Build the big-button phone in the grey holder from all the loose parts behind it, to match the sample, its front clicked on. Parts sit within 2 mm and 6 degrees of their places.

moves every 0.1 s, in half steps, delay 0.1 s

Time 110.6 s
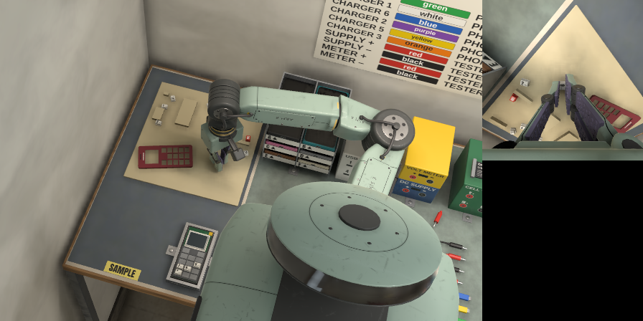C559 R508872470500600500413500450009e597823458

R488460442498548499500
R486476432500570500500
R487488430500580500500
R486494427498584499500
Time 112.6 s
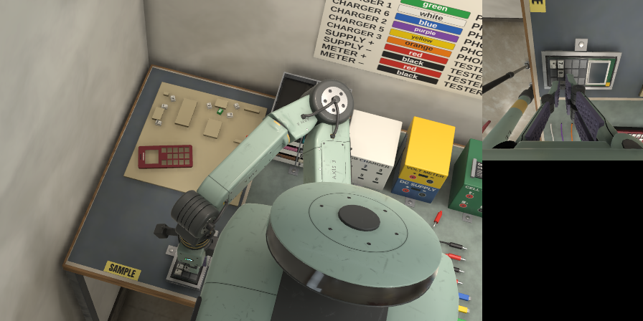C559 R495869400501600500527500596009e559805463

hold
hold
R499500502
hold
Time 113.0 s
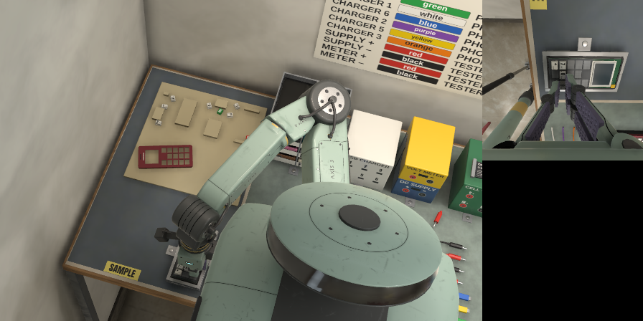C559 R495870399500600500527500596009e559805463

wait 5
R500502500
R500502500500500500504
hold
hold
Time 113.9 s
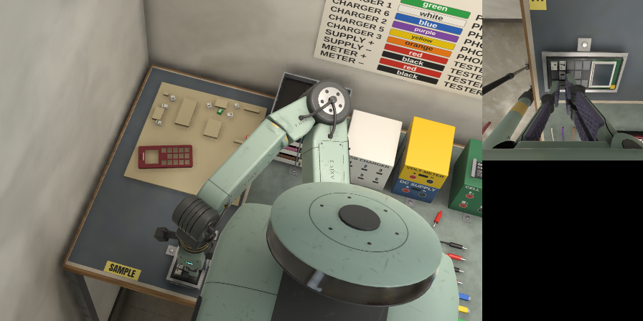C559 R495870400500600500527500596010e559805463

hold
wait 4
R499488502
R503476508
R507470538500506500500
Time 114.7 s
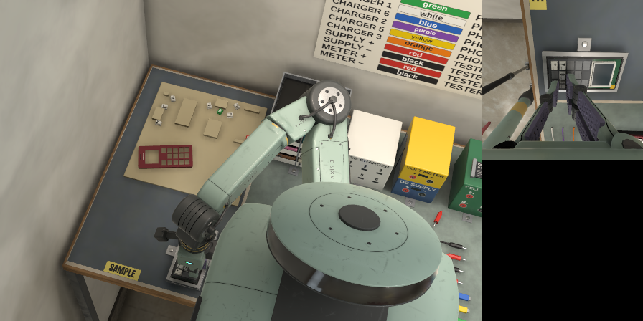C559 R495870400500600500527500596013e560805463

R514472568500516500500
R519480589500540500500
R521490599500568500500
R521496599500584500500e581492475
